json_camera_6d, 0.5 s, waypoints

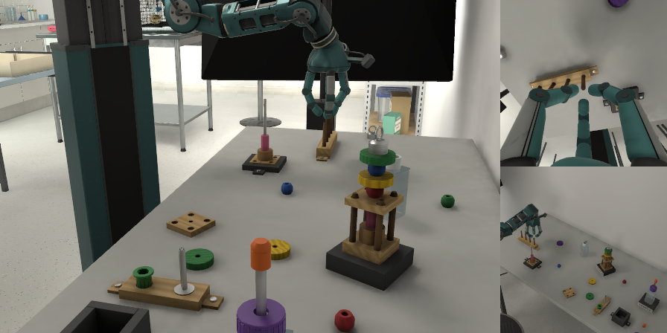R 176 -129 1160, 1 94 33, -87 17 -46, 19, tips 0 -18 151, 15 9 151, -15 9 151. Base. Camera 372, -1 -94 -33
{"arm": {"position": [0.176, -0.129, 1.160], "rotation": [0.490, 0.285, -0.823, -0.871, 0.170, -0.460], "gripper": 0.019, "thumb": [0.000, -0.018, 0.151], "index": [0.015, 0.009, 0.151], "middle": [-0.015, 0.009, 0.151]}, "base": [0.000, 0.000, 0.000]}

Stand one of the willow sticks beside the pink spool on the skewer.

{"arm": {"position": [0.176, -0.103, 1.169], "rotation": [0.490, 0.285, -0.824, -0.872, 0.171, -0.460], "gripper": 0.021, "thumb": [0.000, -0.018, 0.153], "index": [0.017, 0.009, 0.152], "middle": [-0.016, 0.009, 0.152]}, "base": [0.000, 0.000, 0.000]}
